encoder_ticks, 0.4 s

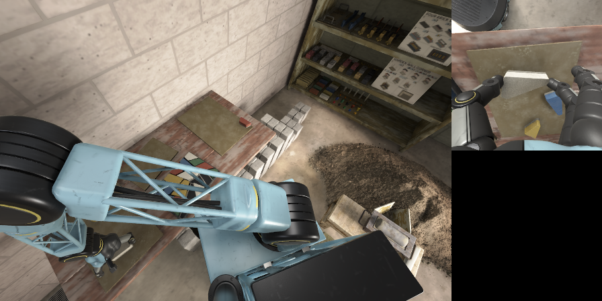R joints -72 52 6 108 -14 19 -24, 199 607 104, 0 2 -100, -39 92 2, 86, tips 0 -58 176, 30 95 176, 0 51 178, -30 99 175. Torso joints 748. Base. Camera 5 182 1024, 49 -17 -85, -32 -95 0
1230,2644,2119,3278,1894,2265,1772,86,0,-58,176,30,95,176,0,51,178,-30,99,175,748,0,0,2048

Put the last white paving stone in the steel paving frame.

1259,2608,2053,3392,2036,2186,1966,71,0,-39,175,30,95,176,0,25,174,-30,97,176,748,0,0,2048
